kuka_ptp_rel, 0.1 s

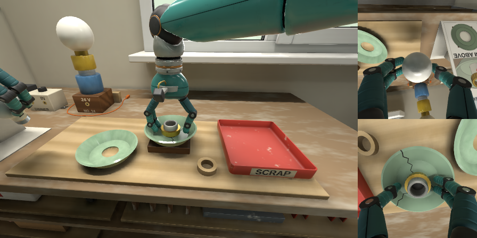R joints 93 5 -69 44 75 -84 -31, 533 93 61, 0 0 -100, 3 100 0, 66, tips 0 -42 145, 12 41 146, -12 41 146. L joints 38 102 -34 132 -114 68 147, 407 403 163, 37 17 -91, -6 99 16, 51, tips 0 35 145, 12 -33 146, -12 -33 146. Torso joints 457. Base. Head 9 29. Camera 196 15 278, 86 14 -49, 16 -99 0

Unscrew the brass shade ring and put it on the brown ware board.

R: PTP_REL {A1 -0.09, A2 -0.70, A3 0.96, A4 -1.01, A5 -1.02, A6 -0.74, A7 11.21}
R: GRIP(66.4)
L: PTP_REL {A1 -0.03, A2 0.04, A3 0.00, A4 -0.01, A5 0.01, A6 -0.07, A7 -0.01}
L: GRIP(36.2)
